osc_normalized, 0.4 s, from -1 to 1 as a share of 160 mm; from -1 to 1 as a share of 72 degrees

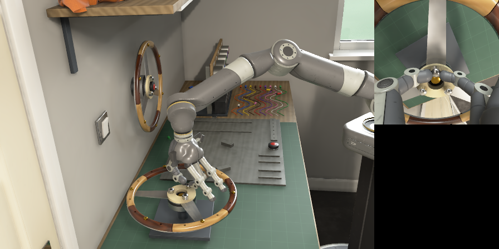R 703 -290 130, -1 3 -100, -26 96 3, 13, tips 0 -20 159, 30 124 157, 0 16 161, -30 124 157. Base. Camera 1310 634 879, -50 -75 -43, -81 58 -6

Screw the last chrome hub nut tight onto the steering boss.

[0.003, 0.000, -0.001, 0.000, 0.001, -0.603, 1.00, 0.000, 0.122, -0.073, 0.000, -0.075, 0.058, 0.000, -0.162, -0.122, 0.000, -0.060, 0.049, 0.000, 0.000, 0.000]
